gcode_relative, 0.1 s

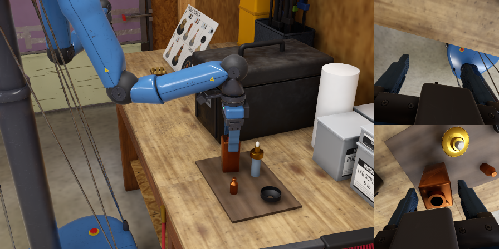R 460 -426 107, 0 0 -100, -31 -95 0, 73. L 281 422 122, 1 1 -100, 0 -100 -1, 94. Base. Camera -49 -1381 728, 32 82 -47, 93 -37 -1

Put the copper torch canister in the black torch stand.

T1 G91 G1 X-0.2 Y0.2 Z-1.7
